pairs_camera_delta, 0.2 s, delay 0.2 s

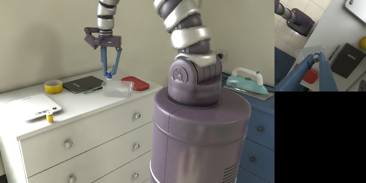R -151 -91 1254, -2 93 38, -100 -5 8, 23. Camera 1486, 2 -92 -40

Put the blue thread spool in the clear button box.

position x=+8 y=+8 z=+15 rotation rx=+0.7 ry=+0.1 rz=-0.3 grip=-23
